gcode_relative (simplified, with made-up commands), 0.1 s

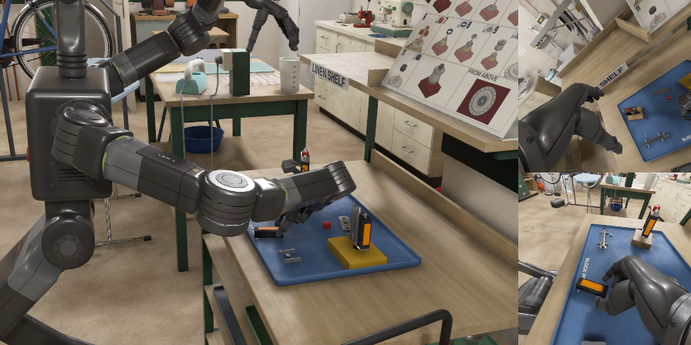R 458 -168 30, -49 13 -86, 25 97 0, 21, tips 15 22 124, 15 72 125, 7 43 74, -10 40 66, -21 39 60. L 498 47 425, 0 0 -100, -100 0 0, 96, tips 15 12 123, 21 -106 124, 4 -106 125, -13 -107 122, -28 -104 102. Base. Camera 82 -1329 638, 25 90 -36, 96 -27 1

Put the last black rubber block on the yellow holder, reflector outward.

T1 G91 G1 X-0.5 Y-0.4 Z-3.4
